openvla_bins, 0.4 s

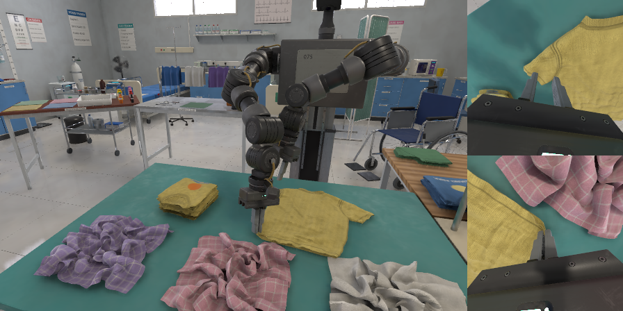R 67 212 758, -6 99 16, -89 2 -46, 2. L 151 68 936, -22 92 34, 67 39 -63, 30. Base. Camera 1277, 0 -93 -37

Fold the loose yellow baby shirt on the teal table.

128 128 128 128 128 128 0 116 131 134 116 167 149 69 128 128 128
